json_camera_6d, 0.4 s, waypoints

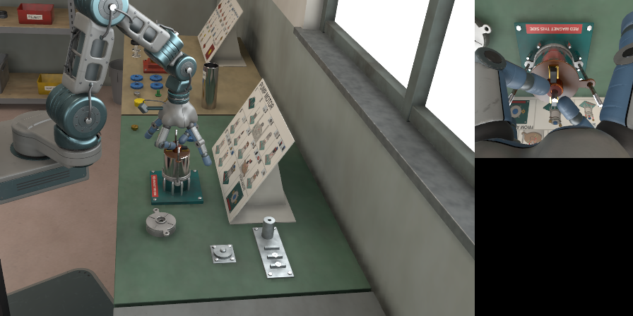R -175 -23 1573, -8 86 50, 58 -37 73, 21, tips 0 -20 127, 113 0 147, 0 20 127, -113 0 147. Base. Camera 919, 8 -86 -50
{"arm": {"position": [-0.175, -0.023, 1.573], "rotation": [-0.811, -0.351, 0.468, 0.579, -0.369, 0.727], "gripper": 0.021, "thumb": [0.000, -0.020, 0.127], "index": [0.113, 0.000, 0.147], "middle": [0.000, 0.020, 0.127], "ring": [-0.113, 0.000, 0.147]}, "base": [0.000, 0.000, 0.000]}

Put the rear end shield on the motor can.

{"arm": {"position": [-0.175, -0.027, 1.571], "rotation": [-0.811, -0.351, 0.468, 0.579, -0.369, 0.727], "gripper": 0.022, "thumb": [0.000, -0.020, 0.127], "index": [0.123, 0.000, 0.139], "middle": [0.000, 0.020, 0.127], "ring": [-0.124, 0.000, 0.139]}, "base": [0.000, 0.000, 0.000]}
